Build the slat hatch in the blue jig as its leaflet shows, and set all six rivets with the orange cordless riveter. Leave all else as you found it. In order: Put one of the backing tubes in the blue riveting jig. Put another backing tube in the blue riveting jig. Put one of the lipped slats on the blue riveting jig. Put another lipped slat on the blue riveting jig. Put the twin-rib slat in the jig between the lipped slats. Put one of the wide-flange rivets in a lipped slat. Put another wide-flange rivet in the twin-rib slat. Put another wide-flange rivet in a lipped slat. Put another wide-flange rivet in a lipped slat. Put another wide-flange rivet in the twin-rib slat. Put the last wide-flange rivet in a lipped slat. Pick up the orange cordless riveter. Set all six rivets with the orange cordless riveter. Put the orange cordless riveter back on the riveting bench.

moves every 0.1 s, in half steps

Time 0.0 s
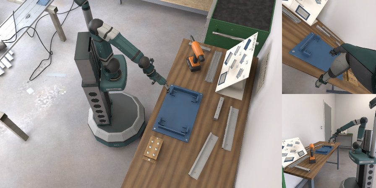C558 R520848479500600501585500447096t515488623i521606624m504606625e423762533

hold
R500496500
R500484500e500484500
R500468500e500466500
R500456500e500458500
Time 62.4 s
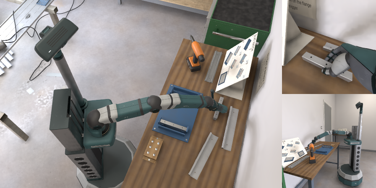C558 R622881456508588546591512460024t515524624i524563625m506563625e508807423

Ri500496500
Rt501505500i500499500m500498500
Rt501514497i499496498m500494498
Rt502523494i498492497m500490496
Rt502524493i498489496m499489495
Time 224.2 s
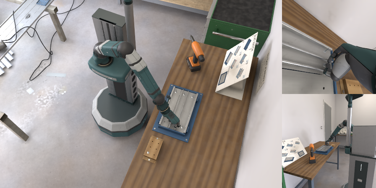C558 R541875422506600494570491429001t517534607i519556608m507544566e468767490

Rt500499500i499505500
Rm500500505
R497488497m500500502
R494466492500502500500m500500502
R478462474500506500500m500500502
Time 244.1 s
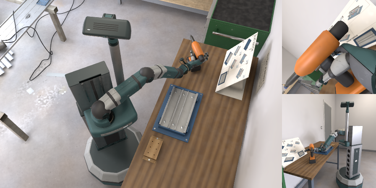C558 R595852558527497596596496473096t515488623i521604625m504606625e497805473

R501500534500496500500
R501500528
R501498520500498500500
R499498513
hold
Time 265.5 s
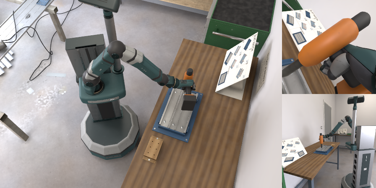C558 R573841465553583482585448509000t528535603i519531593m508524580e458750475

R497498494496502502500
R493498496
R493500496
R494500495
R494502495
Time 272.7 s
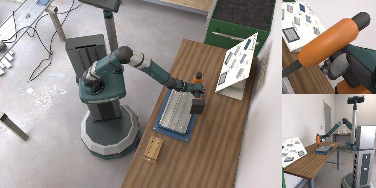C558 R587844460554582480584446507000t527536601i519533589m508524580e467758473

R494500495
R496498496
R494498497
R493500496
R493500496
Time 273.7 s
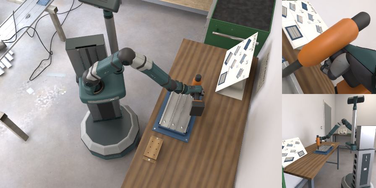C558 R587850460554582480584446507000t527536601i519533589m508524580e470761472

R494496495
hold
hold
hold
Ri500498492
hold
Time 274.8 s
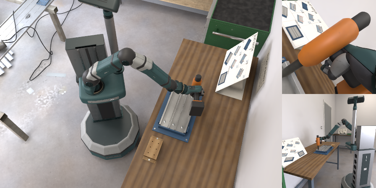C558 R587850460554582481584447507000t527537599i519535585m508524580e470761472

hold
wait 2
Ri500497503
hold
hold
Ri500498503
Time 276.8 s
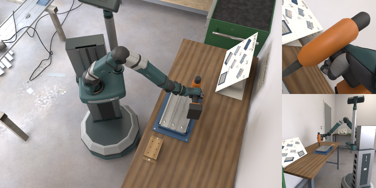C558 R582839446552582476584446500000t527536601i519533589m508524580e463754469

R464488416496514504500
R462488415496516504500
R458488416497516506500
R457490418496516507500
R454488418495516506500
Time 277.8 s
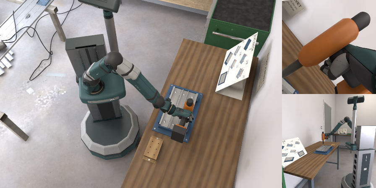C558 R561839407545581463582446480000t527536601i519533589m508524580e455751458

R466492451497510506500
R475494463497508506500
R481492474497506506500
R485492483
R488490492
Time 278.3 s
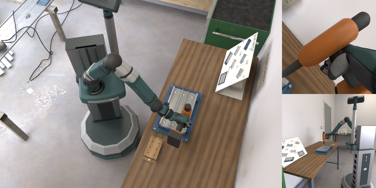C558 R558840400543581461580445476000t527536601i519533589m508524580e454751455

R491490495499502507500
hold
hold
hold
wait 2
R490488502
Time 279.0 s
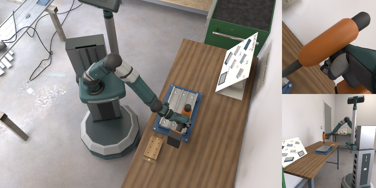C558 R557840399543581461580446476000t527536601i519533589m508524580e454751455

hold
hold
R491488497499502507500
hold
R494488497
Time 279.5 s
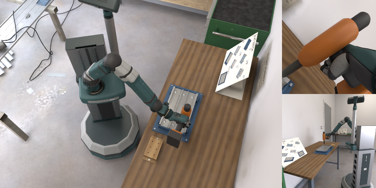C558 R557840400543582461581446475000t527536601i519533589m508524580e453751455

R497492497
R497496497
R496500496
R494500497
R493500499
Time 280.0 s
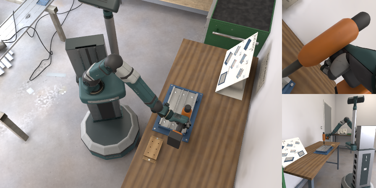C558 R558843400543582461581446475000t527536601i519533589m508524580e455752454

R493500499
R491500497
R491500497
R493500499
R493500499
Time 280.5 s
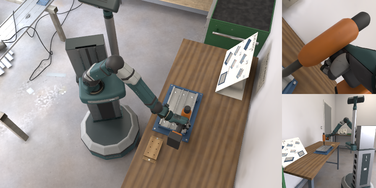C558 R558846400543582461581446475000t527536601i519533589m508524580e456754454

R494500497
R494500497
R493500499
R493500499
R491500497
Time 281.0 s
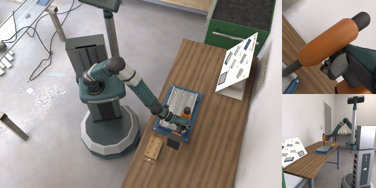C558 R558849400543582461581446475000t527536601i519533589m508524580e458755453

R491500497
R493498499
R494496497
R494496497
hold
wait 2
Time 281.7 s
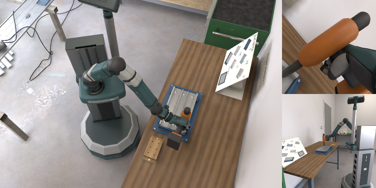C558 R558850400543582462581447475000t527536601i519533589m508524580e459756452

Ri500498492
R491496495497502506500
hold
Ri500498492
Ri500498491
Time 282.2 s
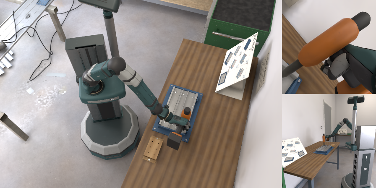C558 R558850400542582462581447475000t527537599i519534586m508524580e459756452

hold
hold
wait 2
Ri500497503
hold
hold
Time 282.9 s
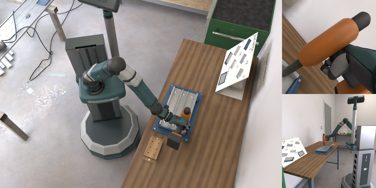C558 R558850400542582462581447475000t527537600i519533588m508524580e459756452

Ri500498503
Ri500498503
hold
hold
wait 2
R493482493
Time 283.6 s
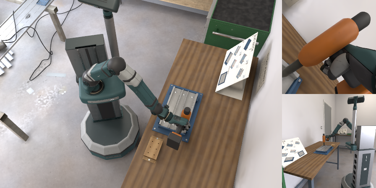C558 R558850400542583462581447475000t527537601i519533589m508524580e459756452

R491468495
R481446496
R466434504
R451442511
R441462516497502506500
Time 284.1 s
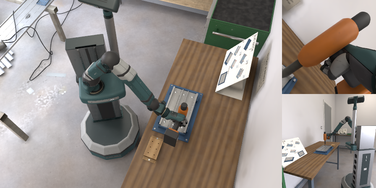C558 R551840403542582461581446475000t527536601i519533589m508524580e451749456

R445480514
R455492510
R469496504500502506500
R479494499
R486490498499502507500
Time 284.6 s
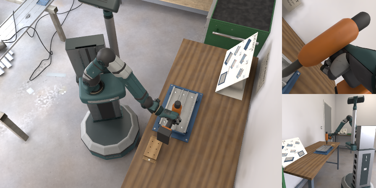C558 R543840405542582461580446474000t527536601i519533589m508524580e445745459

hold
hold
R494490497
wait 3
R494492497
R496496499497500506500
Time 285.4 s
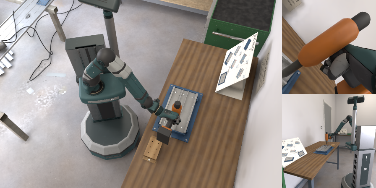C558 R543841405542582461580447474000t527536601i519533589m508524580e446745459

R497498500
R496500499
R494502497
R491502497
R493500499
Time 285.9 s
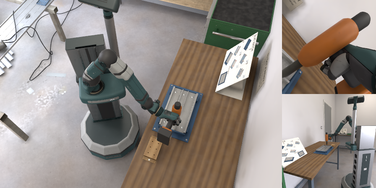C558 R543844405542582461581446475000t527536601i519533589m508524580e448747458

R493500499
R494500497
R493502496
R491500497
R493500499
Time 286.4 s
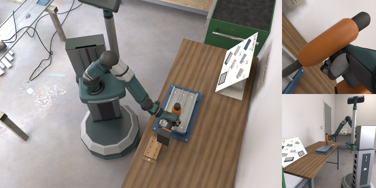C558 R543847405542582461581446475000t527536601i519533589m508524580e449748457

R494500497
R494500497
R493502499
R493502499
R491500497
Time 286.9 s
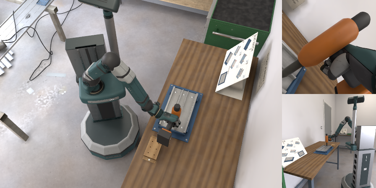C558 R544850405542582461581446475000t527536601i519533589m508524580e451750456

R493496496
R493498499
hold
hold
R497490503497500506500
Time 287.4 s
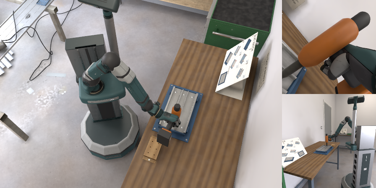C558 R544850406542582461581447474000t527536601i519533589m508524580e452750456

hold
hold
hold
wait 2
R493492496500502506500i500498492
hold
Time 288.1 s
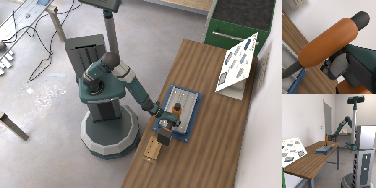C558 R544850406542582461581447475000t527537601i519533588m508524580e451750456

hold
Ri500498492
R493490496i500498491
hold
hold
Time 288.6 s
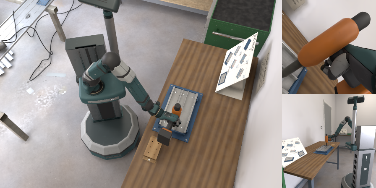C558 R544850406542582462581447475000t527537599i520534585m508524580e452750456

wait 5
R494490495
hold
hold
hold
Ri500497503
hold
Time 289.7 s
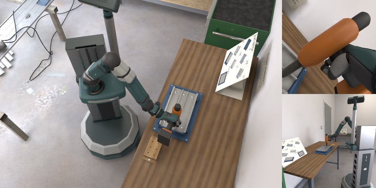C558 R544850406542582462581447474000t527537600i520534587m508524580e452750456

hold
Ri500498503
Ri500498504
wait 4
R491478495496502504500
R487466493
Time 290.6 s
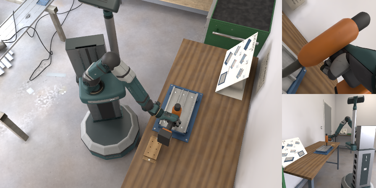C558 R544849406542582461580446475000t527536601i519532589m508524580e451750456

R476450496
R462444503499504504500
R449452510499504504500
R440468517
R445484514
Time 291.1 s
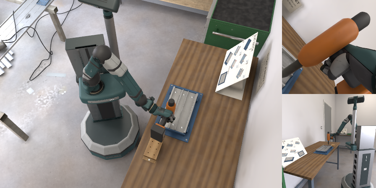C558 R533840409542581460579445473000t527536601i519532589m508524580e441743461

R456492511499502507500
R470498505
R480496501499502507500
R487492499
hold
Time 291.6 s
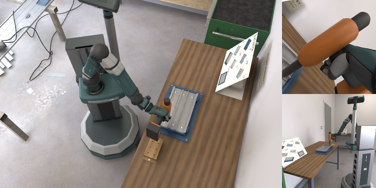C558 R528841410542581460579446473000t527536601i519532589m508524580e437741463

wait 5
R494492500
hold
hold
hold
hold
R494492500
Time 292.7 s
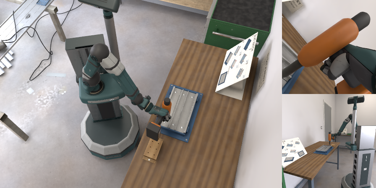C558 R529841411542582460580446473000t527536601i519532589m508524580e438741463

R496494502
R494498500
R494502497
R494502497
R494500500
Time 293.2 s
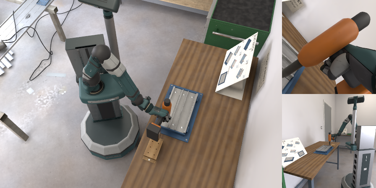C558 R529844411542582460580446473000t527536601i519532589m508524580e439742462

R494500500
R493502499
R494502497
R494502497
R493500499
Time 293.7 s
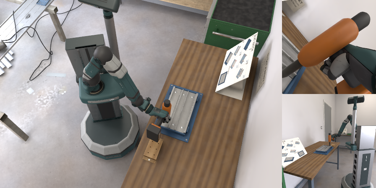C558 R529847411542582460580446473000t527536601i519532589m508524580e442743460

R493500499
R493502499
R494502497
R494500497
R493500499
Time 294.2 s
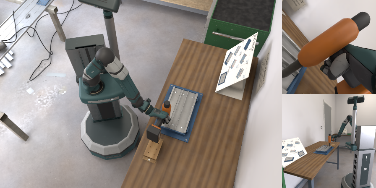C558 R529850411542581460580446473000t527536601i519532589m508524580e444745459

R493500499
hold
R494498497
R494498497
R497490503499500507500
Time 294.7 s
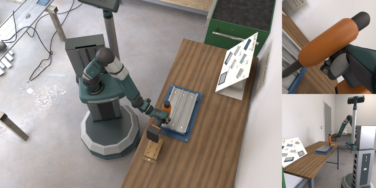C558 R529850411542582461580446473000t527536601i519532589m508524580e445745459

hold
hold
R493492496499502504500
hold
hold
R494494497
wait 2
Ri500498493
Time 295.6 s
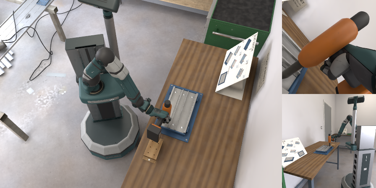C558 R529850412542582461580447473000t527536601i519532589m508524580e444745459

hold
Ri500498493
Ri500498492
Ri500498492
R493494496i500498492
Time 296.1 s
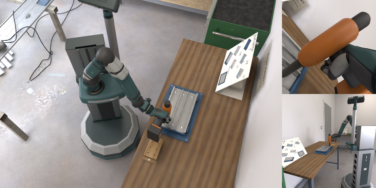C558 R530850412542582461580446473000t527537599i520534586m508524580e445745459

Ri500498491
hold
hold
Ri500497503
hold
hold
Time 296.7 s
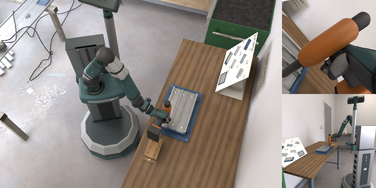C558 R529850412542582461580446473000t527537600i520533587m508524580e445745459

Ri500498503
R493492496i500498503
Ri500498504
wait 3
R493470496
R494444495
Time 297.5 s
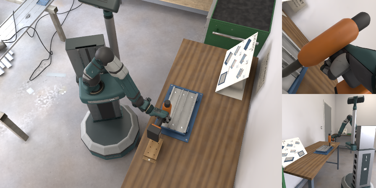C558 R530847412542582461580446473000t528536601i519532589m508524580e443744460

R493424496
R494416500499500504500
R509416514504500501500
R525422529510498495500
R541452550518496490500
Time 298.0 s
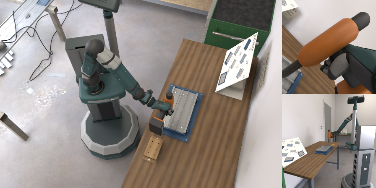C558 R534829417547581466577443471000t527536601i519532589m508524580e431738467

R551480565524494487500
R556496572526494484500
R555496576528494485500
R549498582528492485500
R546496585528492485500
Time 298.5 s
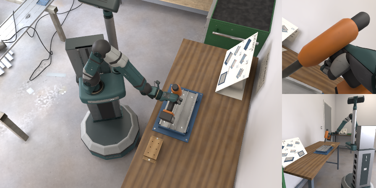C558 R550830438564577492568439460000t527536601i519532589m508524580e439741469

R542498586529490489500
R539496587529490489500
R539494587529490489500
R541496588529490492500
R544496588528488493500
